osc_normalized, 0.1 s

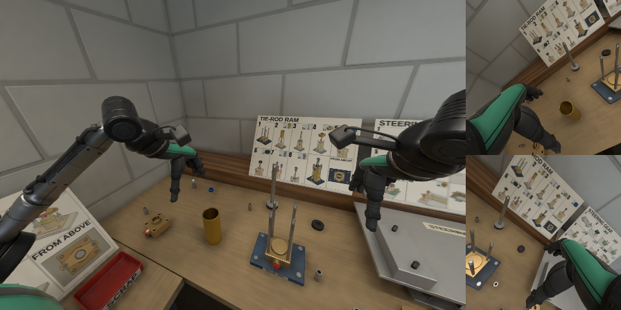R 487 -102 1075, 0 0 -100, 100 0 0, 96, tips 15 -12 123, 21 106 124, 4 106 125, -13 107 122, -28 104 102. L 412 293 1083, 0 0 -100, -100 0 0, 96, tips 15 12 123, 21 -106 124, 4 -106 125, -13 -107 122, -28 -104 102. Base. Head 24 18. Camera 148 39 1323, 82 38 -43, 40 -92 -5

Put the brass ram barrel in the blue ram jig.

[0.000, 0.000, 0.000, 0.000, 0.000, 0.000, -1.00, 0.000, 0.000, 0.000, 0.000, 0.000, 0.000, 0.000, 0.000, 0.000, 0.000, 0.000, 0.000, 0.000, 0.000, 0.000, 0.000, 0.000, 0.000, 0.000, 0.000, 0.000, -1.00, 0.000, 0.000, 0.000, 0.000, 0.000, 0.000, 0.000, 0.000, 0.000, 0.000, 0.000, 0.000, 0.000, 0.000, 0.000, 0.042, 0.011, -0.004, 0.000, 0.000]
